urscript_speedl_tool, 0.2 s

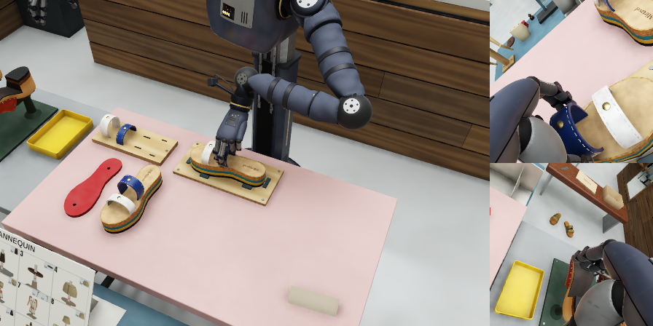R -541 715 1281, 0 100 0, -60 0 -80, 96, tips 15 -12 123, 21 106 124, 4 106 125, -13 107 122, -28 104 102. L -46 1006 1000, 0 100 -1, 42 1 91, 61, tips 15 -10 125, 23 -86 125, 6 -86 125, -9 -40 59, -19 -35 60. Base. Camera 1919, 1 73 69, 100 -1 0

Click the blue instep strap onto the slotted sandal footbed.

speedl(in_tool([0.000, 0.000, 0.000, 0.00, 0.00, 0.00]), a=5) # right
rq_move(0) # right
set_thumb([0.000, 0.000, 0.000]) # right
set_index([0.000, 0.000, 0.000]) # right
set_middle([0.000, 0.000, 0.000]) # right
set_ring([0.000, 0.000, 0.000]) # right
set_little([0.000, 0.000, 0.000]) # right
speedl(in_tool([-0.001, 0.000, 0.009, 0.00, 0.00, 0.00]), a=5) # left
rq_move(131) # left
set_thumb([0.000, 0.000, 0.000]) # left
set_index([0.000, 0.000, 0.000]) # left
set_middle([0.000, 0.000, 0.000]) # left
set_ring([0.000, 0.000, 0.000]) # left
set_little([0.000, 0.000, 0.000]) # left
set_base([0.000, 0.000, 0.00])
